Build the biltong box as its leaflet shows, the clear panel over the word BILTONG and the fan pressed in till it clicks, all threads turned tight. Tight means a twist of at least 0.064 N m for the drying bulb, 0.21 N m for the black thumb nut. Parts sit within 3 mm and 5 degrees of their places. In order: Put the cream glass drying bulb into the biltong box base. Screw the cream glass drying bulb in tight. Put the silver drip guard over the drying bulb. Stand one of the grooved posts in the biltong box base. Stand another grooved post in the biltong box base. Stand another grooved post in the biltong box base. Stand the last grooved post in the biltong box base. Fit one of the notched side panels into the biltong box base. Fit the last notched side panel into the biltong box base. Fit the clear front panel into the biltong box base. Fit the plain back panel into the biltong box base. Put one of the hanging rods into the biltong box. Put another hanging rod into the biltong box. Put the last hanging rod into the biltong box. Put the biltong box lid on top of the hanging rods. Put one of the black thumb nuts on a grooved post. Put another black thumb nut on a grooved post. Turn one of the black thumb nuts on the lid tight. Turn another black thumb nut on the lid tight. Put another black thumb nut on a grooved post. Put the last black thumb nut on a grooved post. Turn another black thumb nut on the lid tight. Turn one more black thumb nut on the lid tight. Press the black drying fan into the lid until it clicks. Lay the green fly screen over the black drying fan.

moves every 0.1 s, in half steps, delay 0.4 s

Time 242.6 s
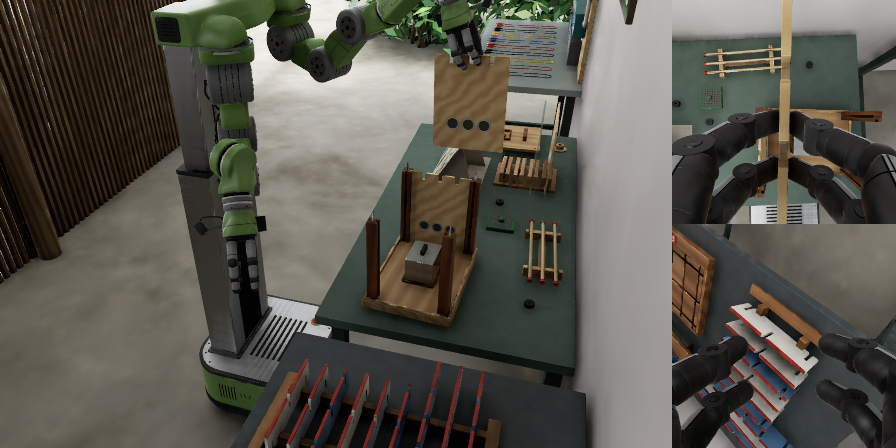C533 R447684484508582443487557581046t518469647i518531647m482531647r482469647e431676583 L578614608535593485461500408000t518507645i518492646m482492646r482507646e510601660

B458454501
B462458500
B468464500
B475472500
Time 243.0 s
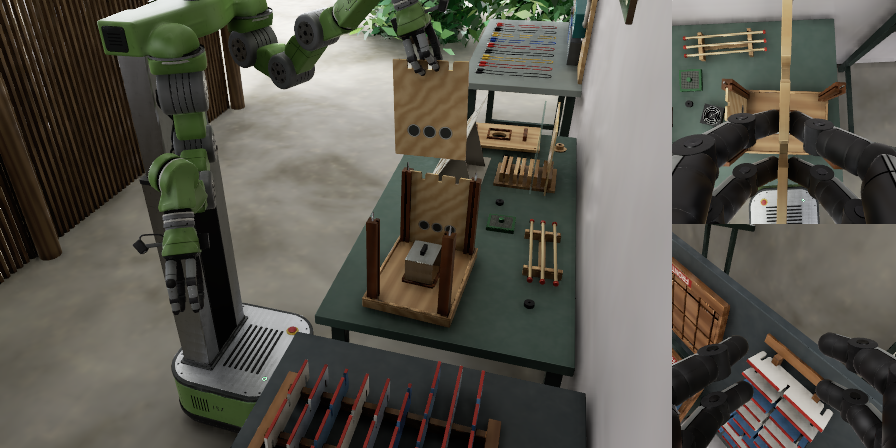C533 R420685470509582444488557581046t518469647i518531647m482531647r482469647e409676571 L551612593536592486460501408000t518507645i518492646m482492646r482507646e487600648

B483481500
B493491500
B505492500
B517485500
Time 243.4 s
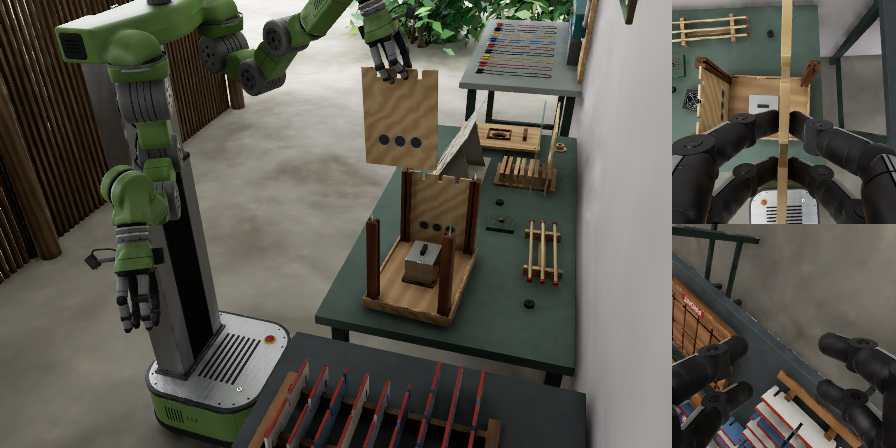C533 R402685459509582443487557581046t518469647i518531647m482531647r482469647e388676559 L532612583536592486461501408000t518507645i518492646m482492646r482507646e467601637

B528473500
B533467500
B532467499
B524475499
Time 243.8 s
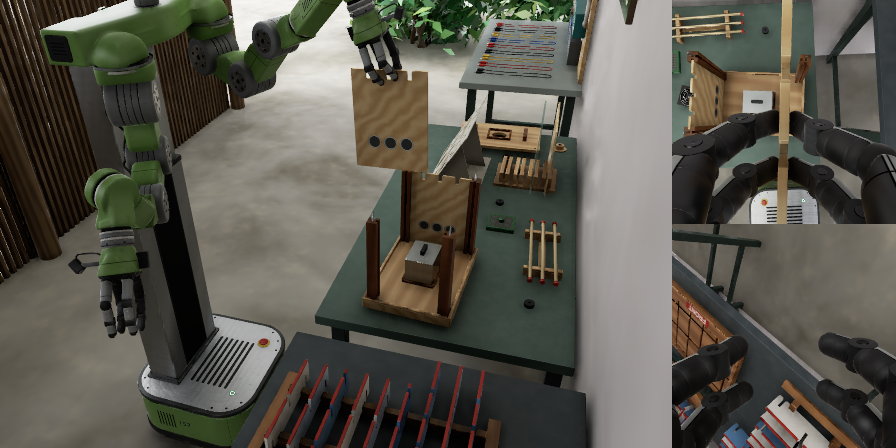C533 R398684456509582443487558581046t518469647i518531647m482531647r482469647e383676555 L529612581536592485461501408000t518507645i518492646m482492646r482507646e462601633

B512487500
hold
hold
hold
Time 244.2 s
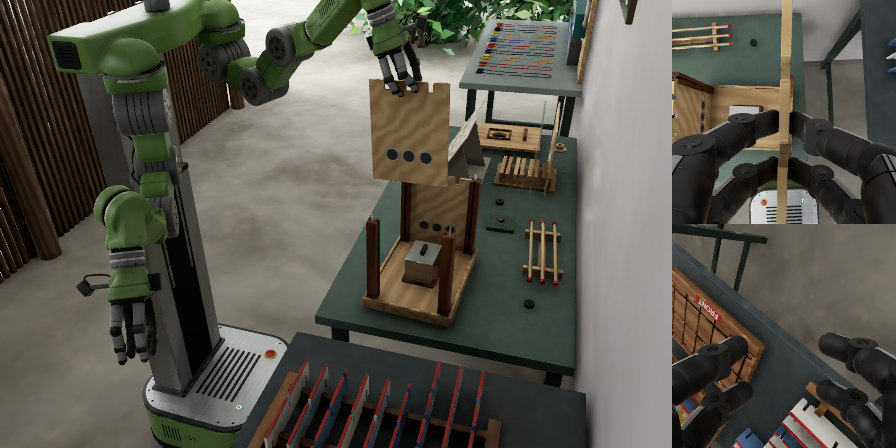C533 R407686438508582444487557581046t518469647i518531647m482531647r482469647e390676540 L538614561535593486460501408000t518507645i518492646m482492646r482507646e469601617

hold
hold
hold
hold
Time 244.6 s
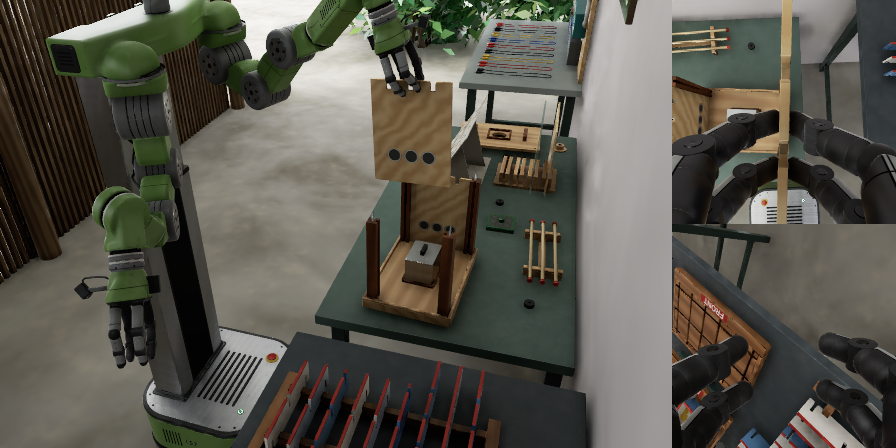C533 R407683439509582443487558581046t518469647i518531647m482531647r482469647e392676537 L538612563536592485461500408000t518507645i518492646m482492646r482507646e470601614

hold
hold
hold
L497518503
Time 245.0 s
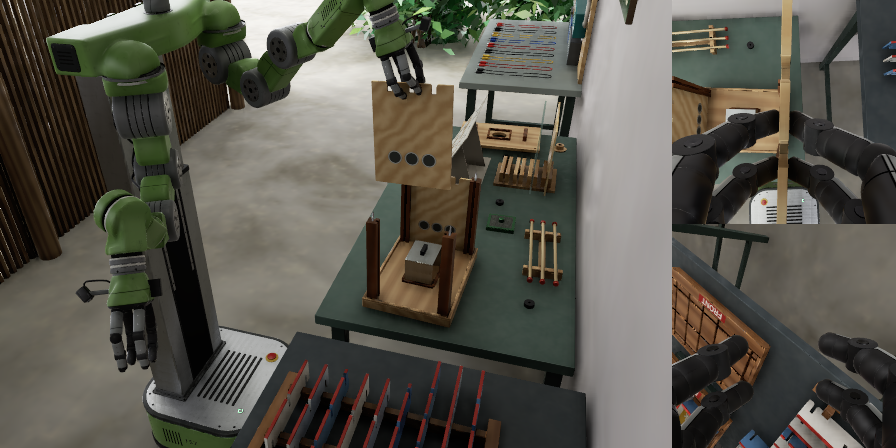C533 R408685437508582444487557581046t518469647i518531647m482531647r482469647e392676536 L539613560535592486461501408000t518507645i518492646m482492646r482507646e471601613

L499544494
L499568496
L497576503
Re500498500 L493572512e499580502
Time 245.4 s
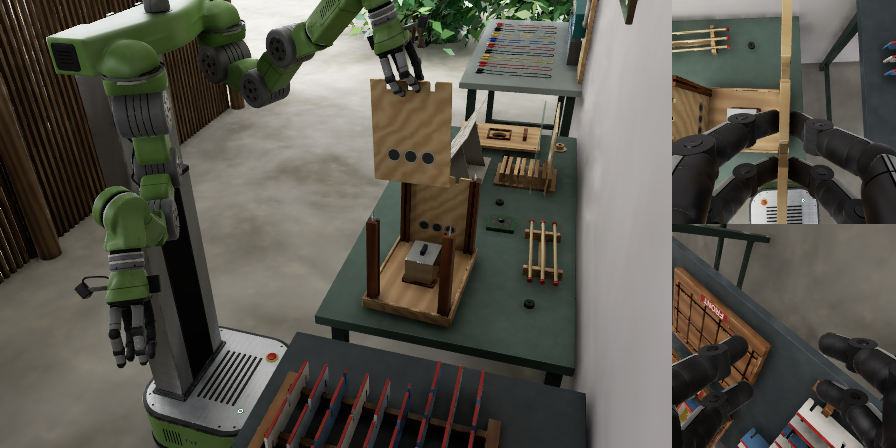C533 R407684438509582443487558581046t518469647i518531647m482531647r482469647e392676536 L538612562536592485461501408000t518507645i518492646m482492646r482507646e471601614

L489560515
L493548512
L495540505
L498538500
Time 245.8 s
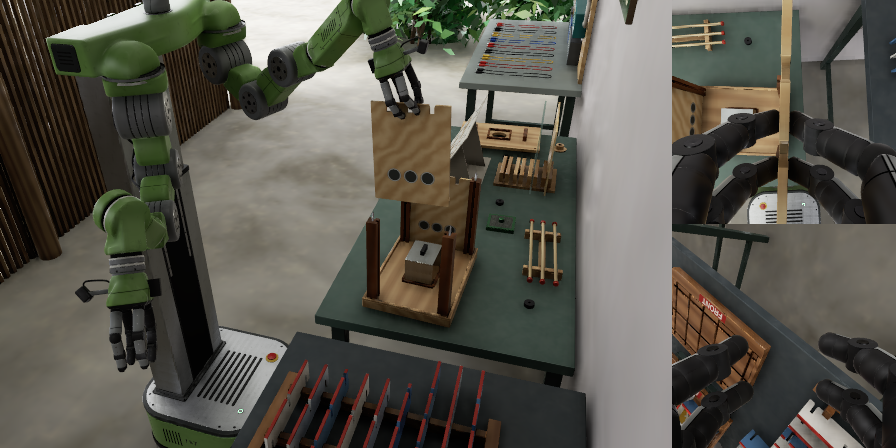C533 R408685436508582444487557581046t518469647i518531647m482531647r482469647e392676536 L538625560536592486461501408000t518507645i518492646m482492646r482507646e470612614

L498532500
L499520502
hold
hold
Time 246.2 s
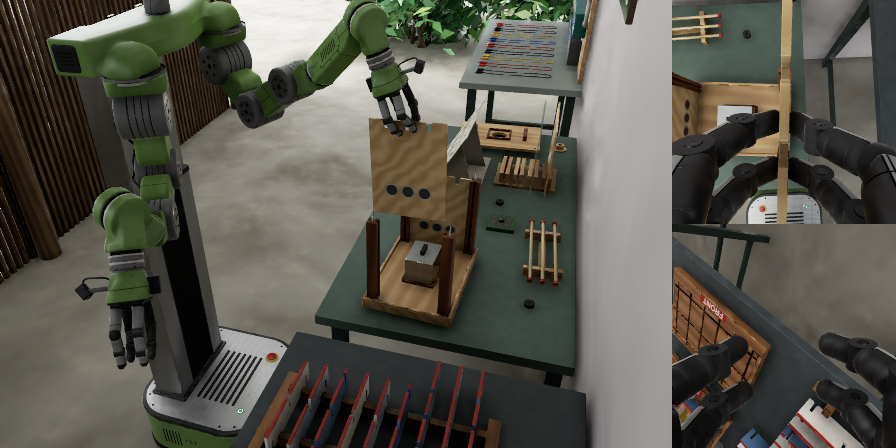C533 R407684437508582443487557581046t518469647i518531647m482531647r482469647e392676536 L537637562536592485461501408000t518507645i518492646m482492646r482507646e469624614

hold
R499498502 L501504506
L506510507
L506508507
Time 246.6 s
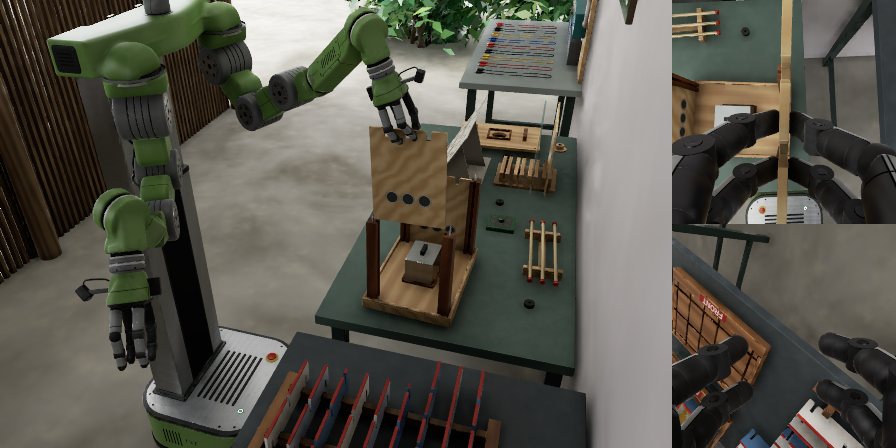C533 R408685437508582443487557581046t518469647i518531647m482531647r482469647e392676536 L537641562536592486461501408000t518507645i518492646m482492646r482507646e469628614

hold
hold
hold
hold
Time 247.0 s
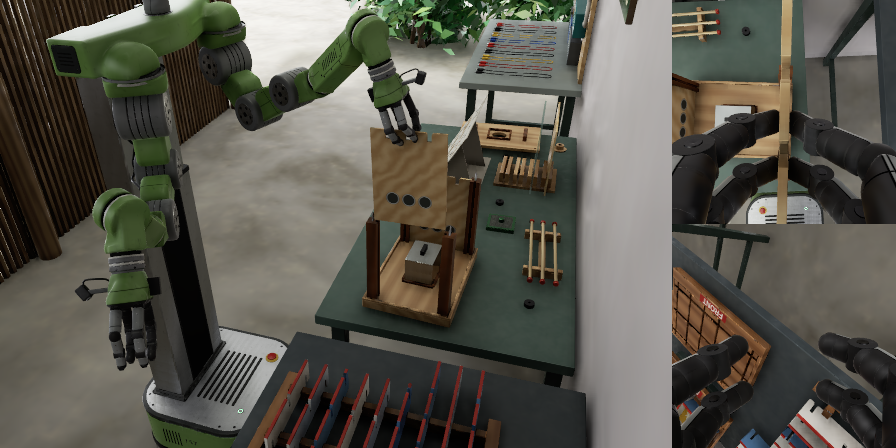C533 R408685437508582443487557581046t518469647i518531647m482531647r482469647e392676536 L538642562536592486461501408000t518507645i518492646m482492646r482507646e470629615

hold
L499498502
hold
hold
Lt501472482i500542467m500542467
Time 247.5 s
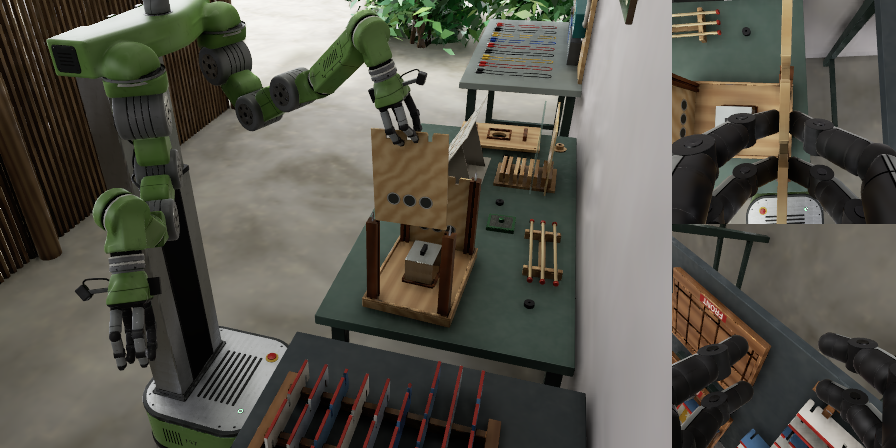C533 R408685437508582443487557581046t518469647i518531647m482531647r482469647e392676536 L538642563536592486461501408000t518507645i518492646m482492646r482507646e470629615

hold
L497498503
L497500503
L497506503
L497510505
L495508505
L495502505
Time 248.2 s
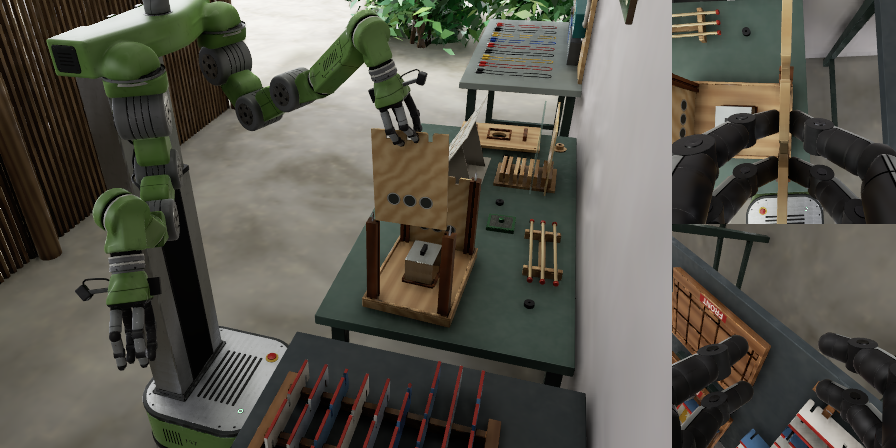C533 R408685437508582443487557581046t518469647i518531647m482531647r482469647e392676536 L538642562536592486461501408000t519507645i518492646m482492646r482507646e470629615

hold
hold
hold
L497504503
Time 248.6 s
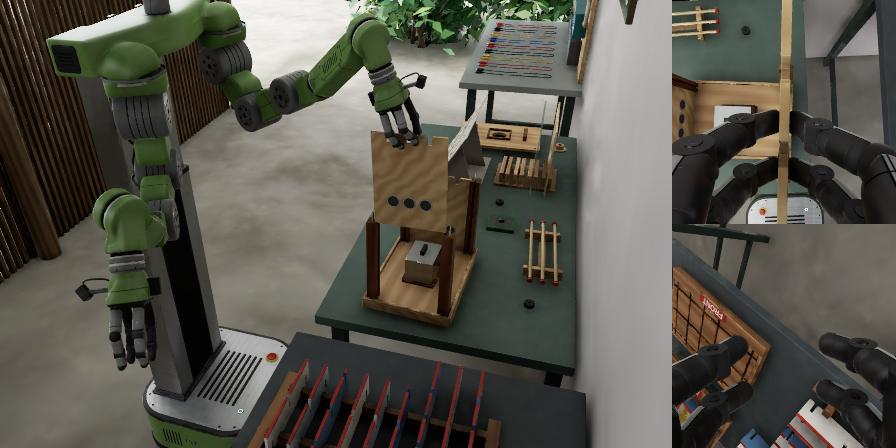C533 R408685437508582443487557581046t518469647i518531647m482531647r482469647e392676536 L538644563536592486461501408000t519507645i518492646m482492646r482507646e469631615

L497508503
L497512505
L499510504
L499512504
L497510503
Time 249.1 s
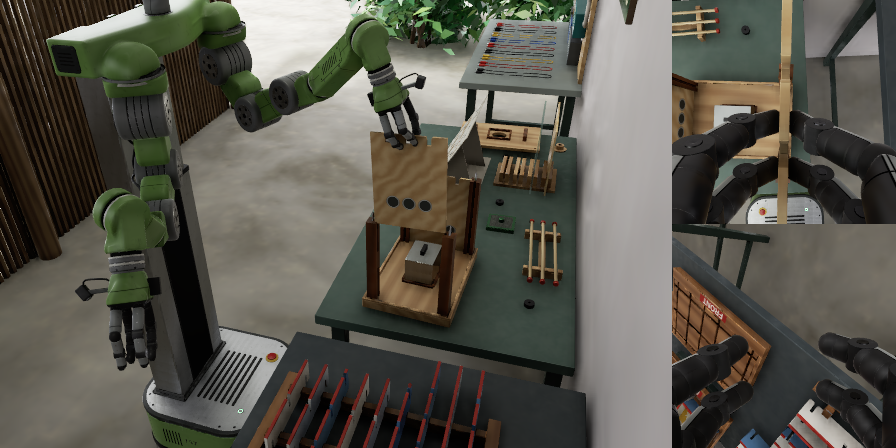C533 R408685437508582443487557581046t518469647i518531647m482531647r482469647e392676536 L538645563536592486461501408000t519507645i518492646m482492646r482507646e469632615

L497506503
hold
hold
hold
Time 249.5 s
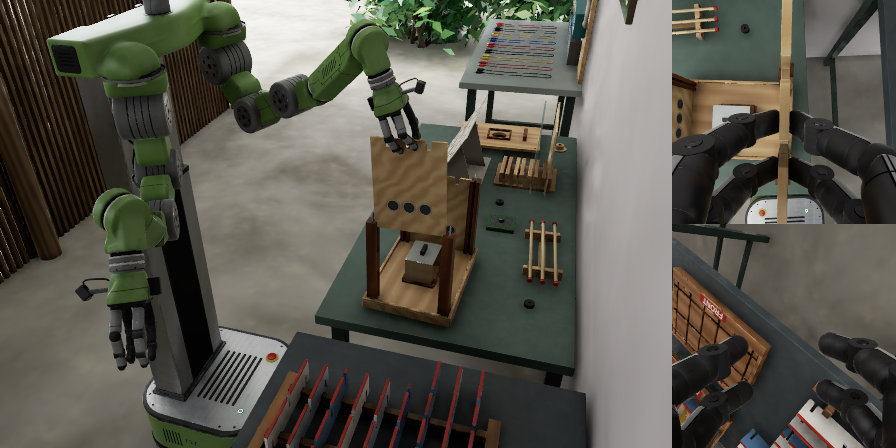C533 R408685437508582443487557581046t518469647i518531647m482531647r482469647e392676536 L538648563536592486461501408000t519507645i518492646m482492646r482507646e469634615

L506506501501500504500
L516516496504502507500
L516532496504502507500
L508546498503500503500
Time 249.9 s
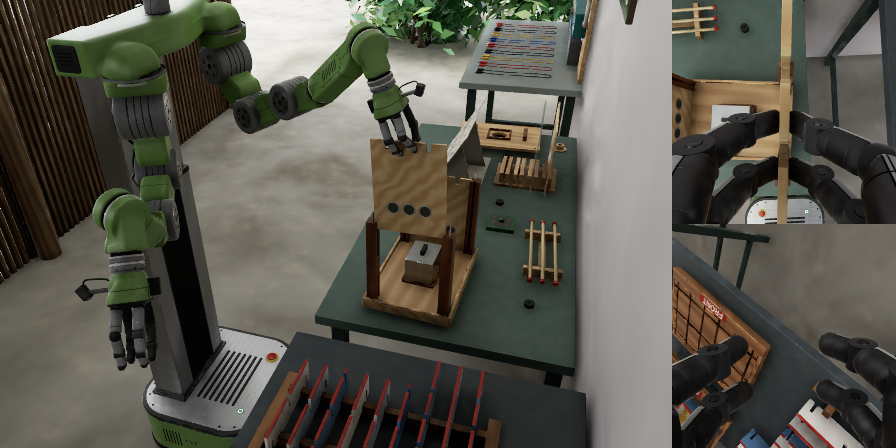C533 R408685437508582443487557581046t518469647i518531647m482531647r482469647e392676536 L538649562536592486461501408000t519507645i518492646m482492646r482507646e469635615

L500566502
L497580503500500500500
L495590503
L497590503
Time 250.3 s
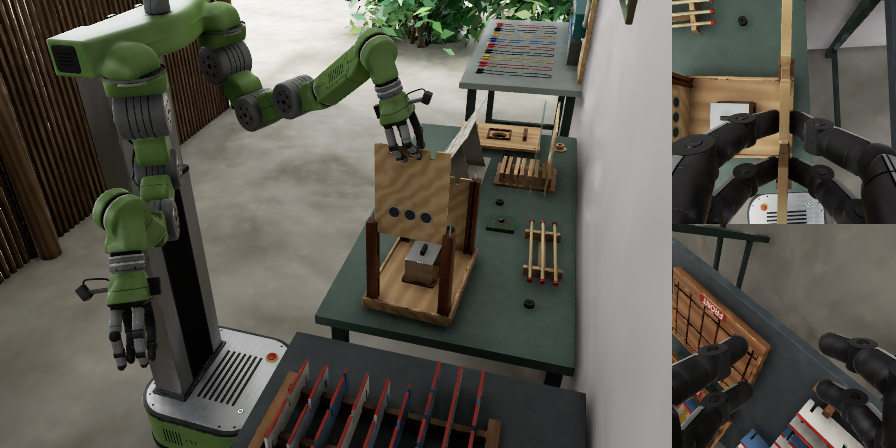C533 R408685437508582443487557581046t518469647i518531647m482531647r482469647e392676536 L540654561532594488460501408000t519507645i518492646m482492646r482507646e471634614

L499592502
L499594504
L499594504
L497588503
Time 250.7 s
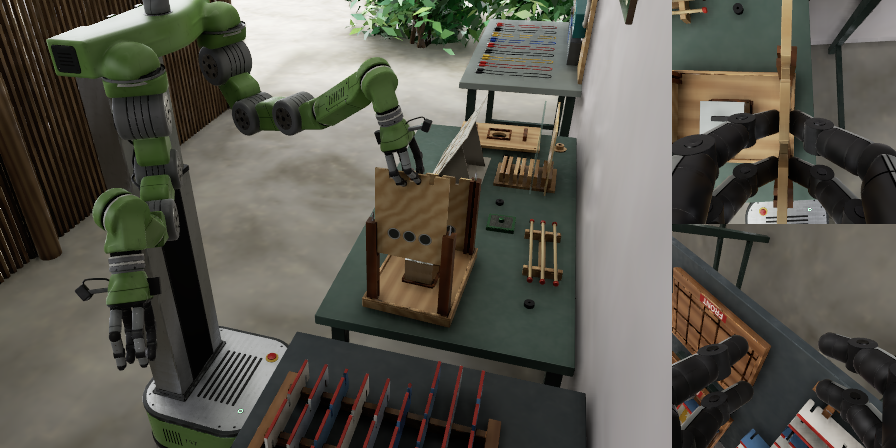C533 R408685437508582443487557581046t518469647i518531647m482531647r482469647e392676536 L540668561532594488460502408000t519507645i518492646m482492646r482507646e470645615

L497578503
L497566503
L499548504
L497534503
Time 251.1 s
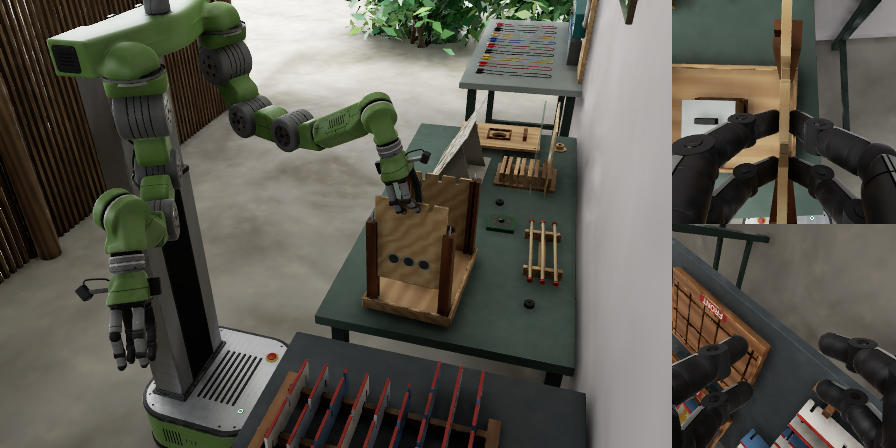C533 R408685437508582443487557581046t518469647i518531647m482531647r482469647e392676536 L541691561532594488460502408000t519507645i518492646m482493646r482507646e468658617

L499526502
L497522503
L499512504
hold
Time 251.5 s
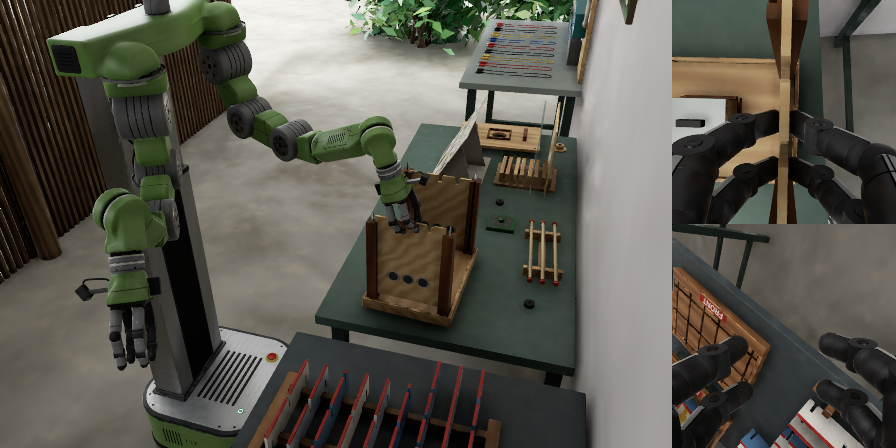C533 R408685437508582443487557581046t518469647i518531647m482531647r482469647e392676536 L541703561532594488460502408000t519507645i518492646m482493646r482507646e466666619

hold
hold
L499500502
L499498502t499478488i500534477m500534477r500468480
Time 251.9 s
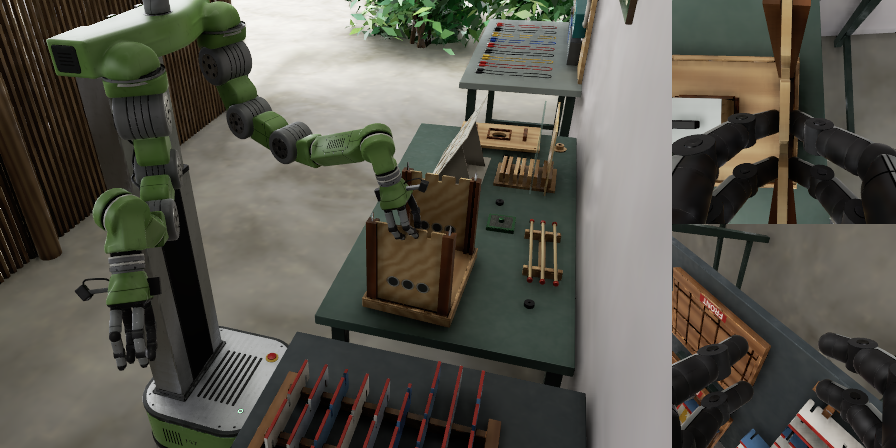C533 R408685437508582443487557581046t518469647i518531647m482531647r482469647e392676536 L540707561532594488460502408000t519507645i518492646m482493646r482507646e465668620

Lt500492497i500513494m500513494r500488495
Lt500501500i500500501m500500501r500500501
Li500499500m500499500r500501500
Lt500502499i500499499m500499499r500501499
Lt500502499i500498499m500498499r500501499
L499498502t500506500i500494500m500494500r500505500
Lt500510501i500489500m500489500r500511500
Lt500508501i500491500m500491500r500510500
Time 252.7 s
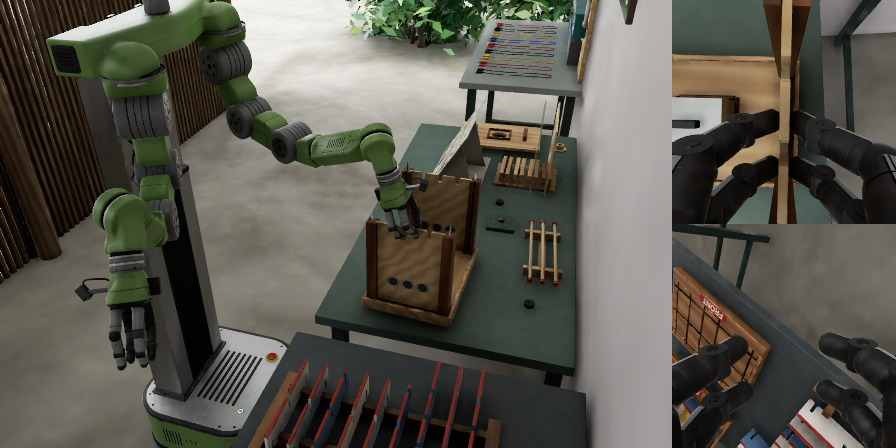C533 R408685437508582443487557581046t518469647i518531647m482531647r482469647e392676536 L540707561532594488460502408003t518510646i518490647m482491647r482510647e465668619

Li500495500r500506500
hold
hold
L499478502
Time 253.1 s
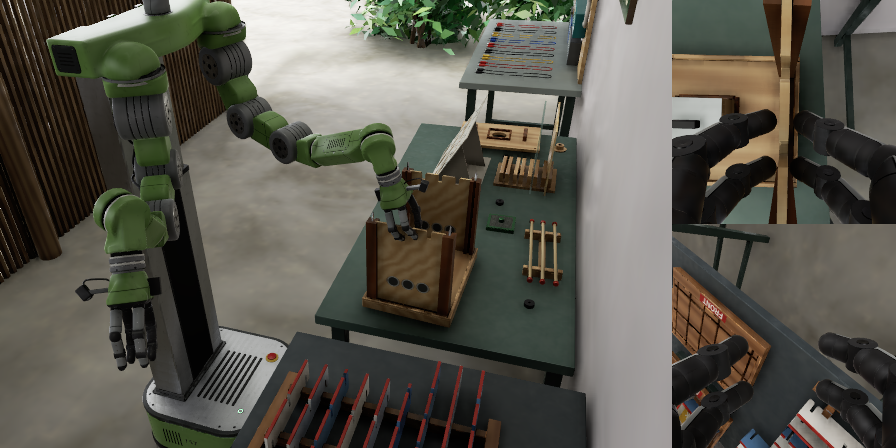C533 R408685437508582443487557581046t518469647i518531647m482531647r482469647e392676536 L540707561532594488460502408014t518515646i518485646m482485646r482514646e465668619

L499456502
L499434502
L499426502
L499430502
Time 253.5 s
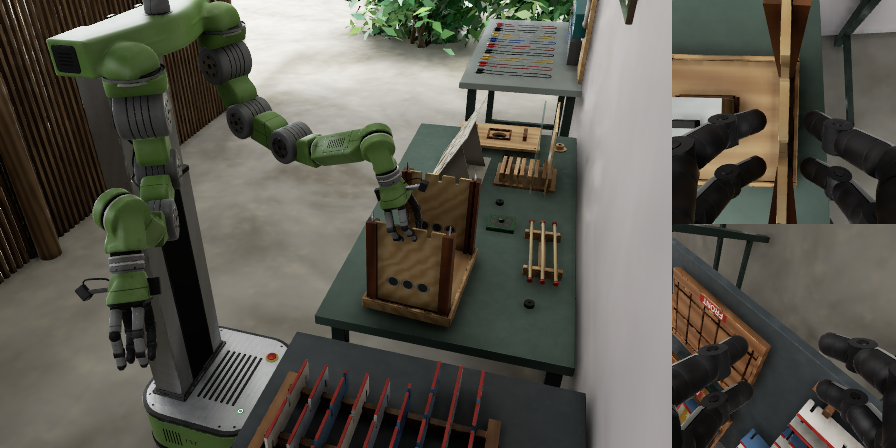C533 R408685437508582443487557581046t518469647i518531647m482531647r482469647e392676536 L540707561532594488460502408024t518520646i518480646m482480646r482520646e465668619

L499448502
L499474504
hold
hold
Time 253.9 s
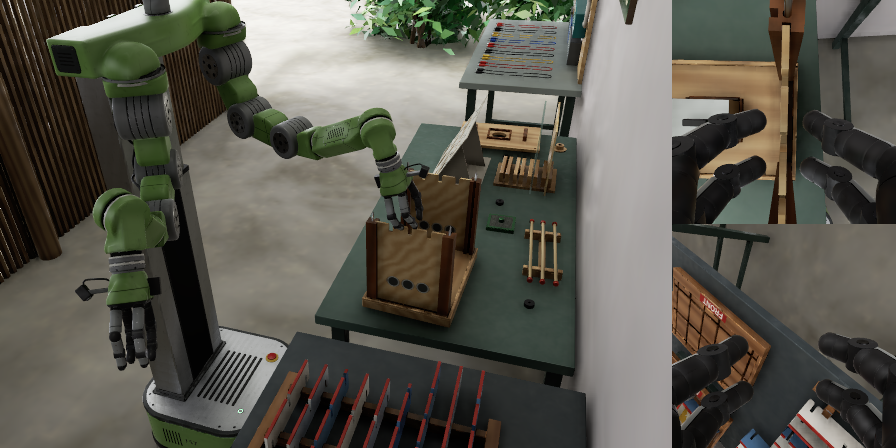C533 R408685437508582443487557581046t518469647i518531647m482531647r482469647e392676536 L540695561532594488460502408024t518520646i518480646m482480646r482520646e467663618

L499498502
hold
B496508500
B489521500
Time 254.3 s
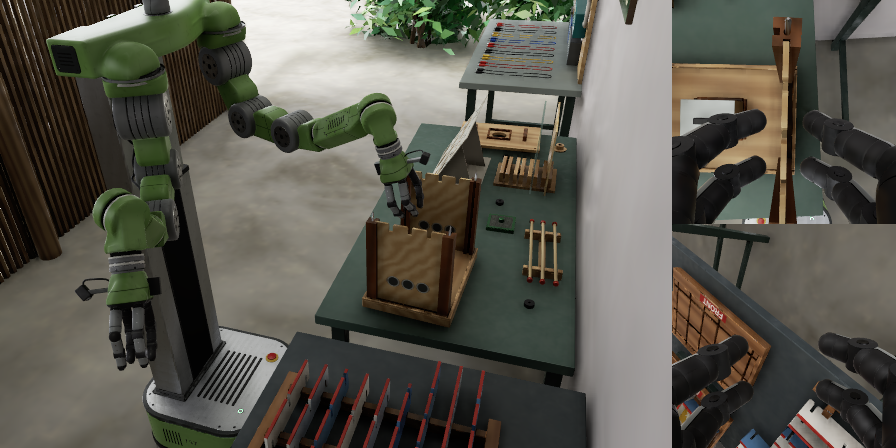C533 R408685437508582443487557581046t518469647i518531647m482531647r482469647e392676536 L540689561532594488460502408024t518520646i518480646m482480646r482520646e468659618

B481536500
B476545500
B475548500
B477544500
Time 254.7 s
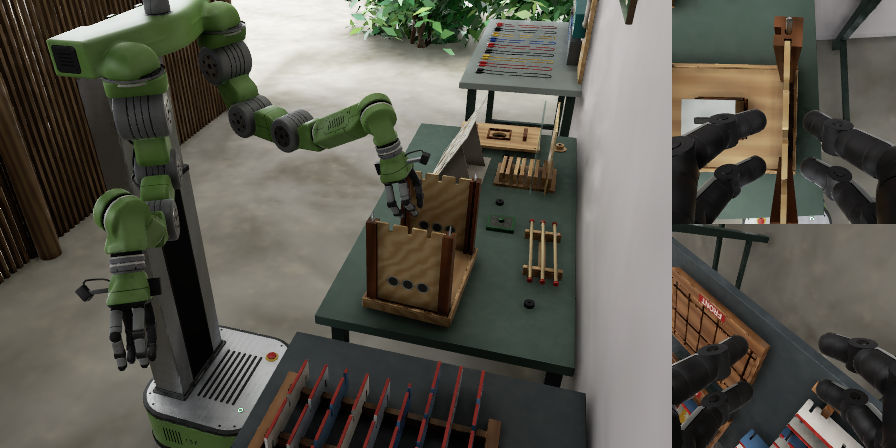C533 R408686438508582444487557581046t518469647i518531647m482531647r482469647e392676537 L540689562532594489460502408024t518520646i518480646m482480646r482520646e468659618

B483533501
B491517500
B500507500
B507508500
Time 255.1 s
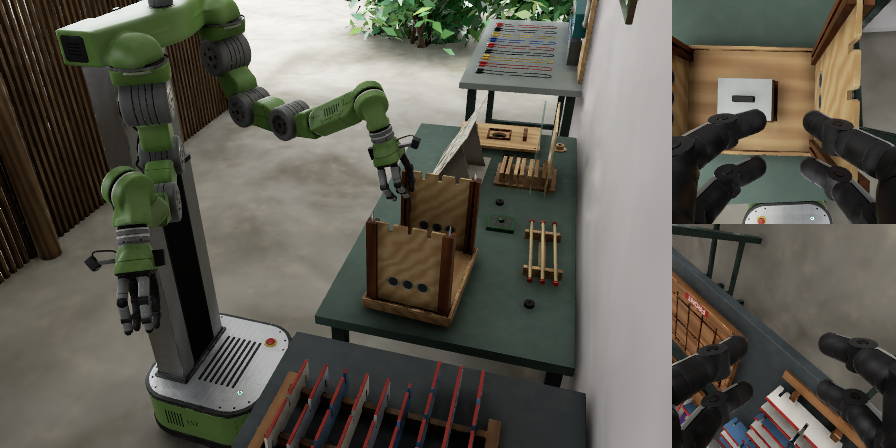C533 R404683461509582443487558581046t518469647i518531647m482531647r482469647e389676556 L537688585532594487460501408024t518520646i518480646m482480646r482520646e465659638

B512518500
B517528500
B522538500
B527546501
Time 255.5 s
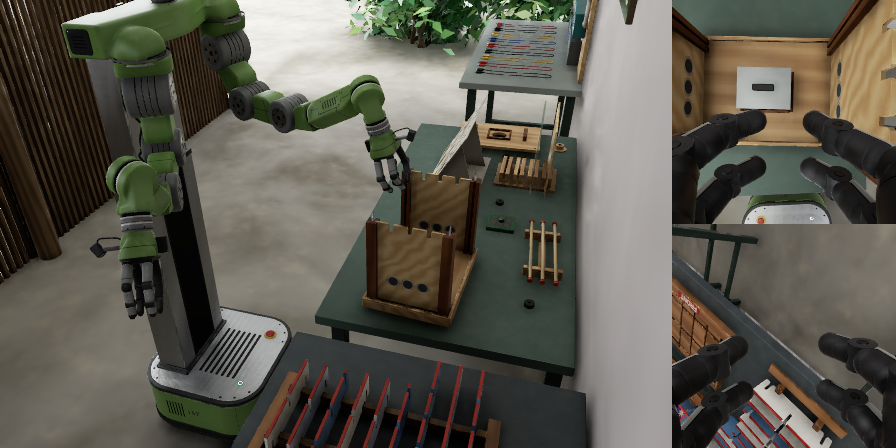C533 R404685467509582443487557581046t518469647i518531647m482531647r482469647e388676566 L536688592532594488460502408024t518520646i518480646m482480646r482520646e464659647

B531551501
B534555500
B535558500
B537560500
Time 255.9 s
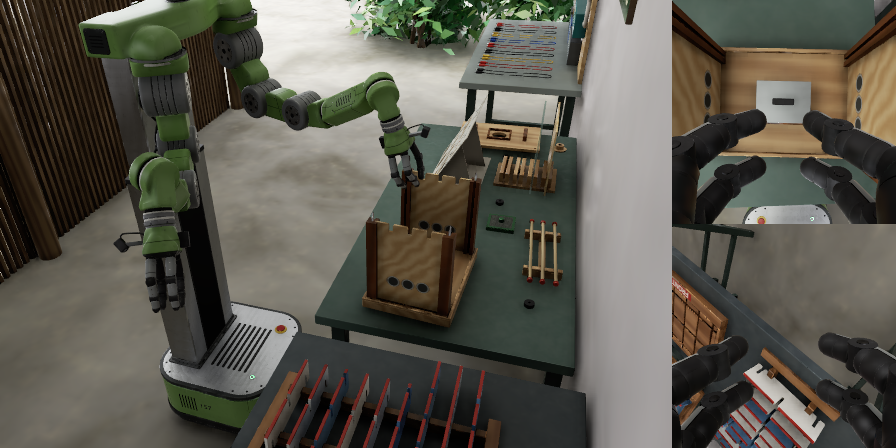C533 R415684476509582443487557581046t518469647i518531647m482531647r482469647e398676574 L548688601532594488460502408024t518520646i518480646m482480646r482520646e473659655

B537561500
B536560500
B534557501
B532553501
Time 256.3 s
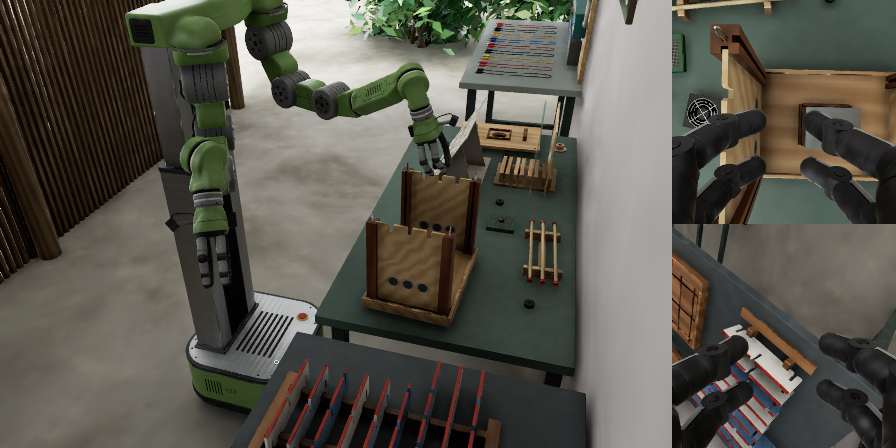C533 R437685493509582444487557581046t518469647i518531647m482531647r482469647e418676590 L569689617532594488460502408024t518520646i518480646m482480646r482520646e493659672

B529548500
B525541500
B521533500
B515524500
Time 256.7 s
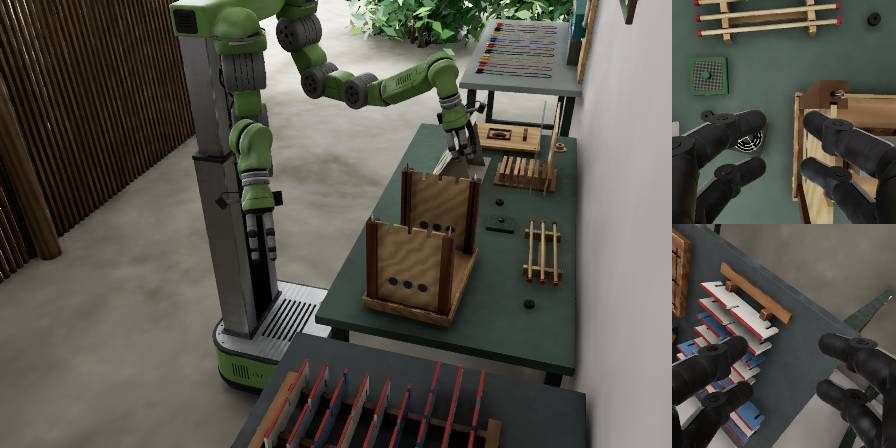C533 R459684512509582443487558581046t518469647i518531647m482531647r482469647e440676608 L591689637532594488460501408024t518520646i518480646m482480646r482520646e515659690

B509515500
B504507500
B507505500
B516508500
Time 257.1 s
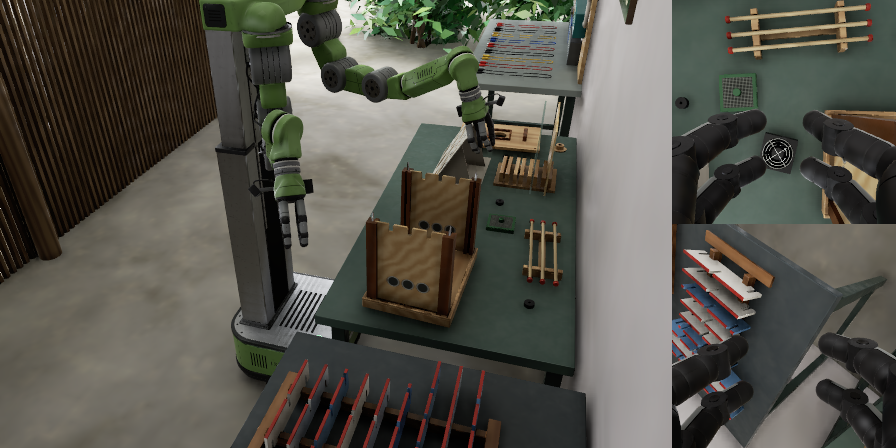C533 R473684524508582443487557581046t518469647i518531647m482531647r482469647e456676621 L606689649532594488460501408024t518520646i518480646m482480646r482520646e531659703

B528515500
B537521500
B545526499
B550528499
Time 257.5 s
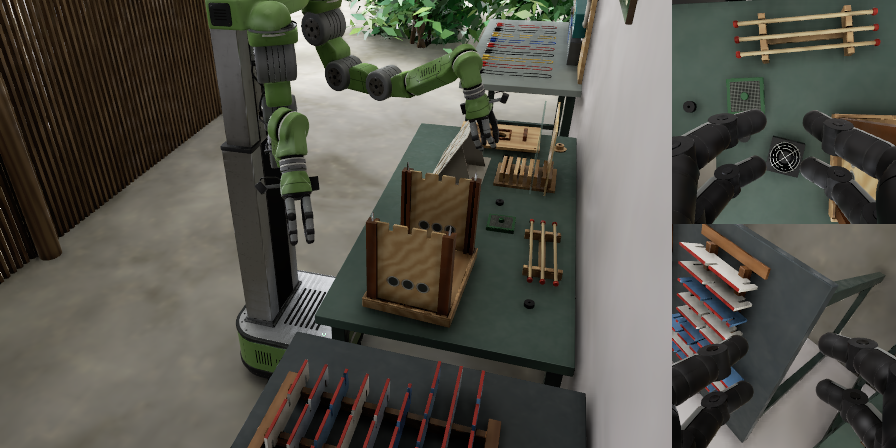C533 R476685526509582443487557581046t518469647i518531647m482531647r482469647e460676625 L608688650532594488460502408024t518520646i518480646m482480646r482520646e535659706

B553529499
B552528500
B548527499
B542523499
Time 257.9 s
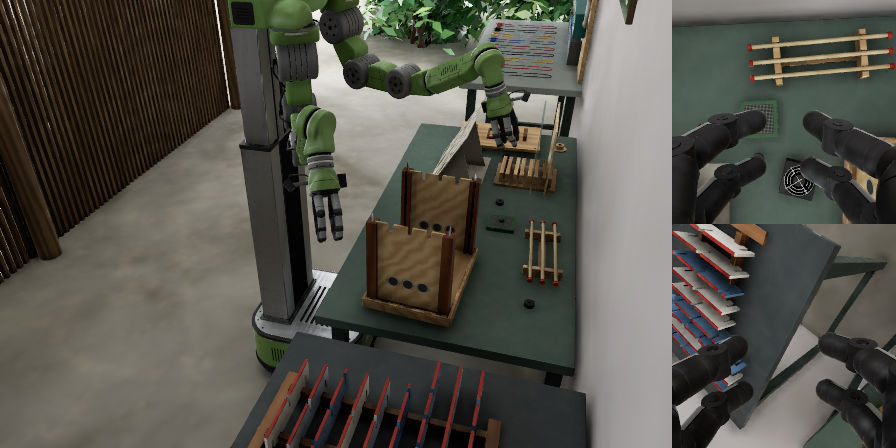C533 R491685528509582443487557581046t518469647i518531647m482531647r482469647e476676628 L624689653532594488460502408024t518520646i518480646m482480646r482520646e551659709

B534519500
B524514500
B513508500
hold
